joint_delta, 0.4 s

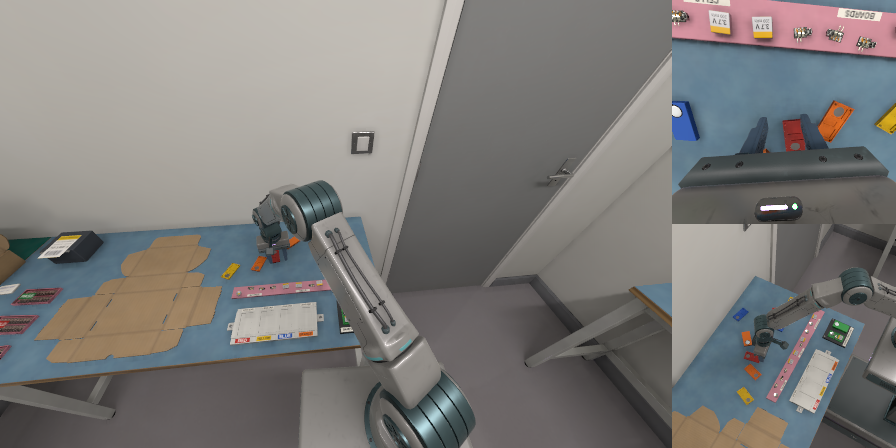R joints -32 53 4 78 -4 48 24, 570 344 36, 0 0 -100, -21 98 0, 47. Torso joints 537. Base. Camera 6 146 734, 73 -4 -68, -5 -100 0

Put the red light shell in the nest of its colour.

R510497518488483518440533
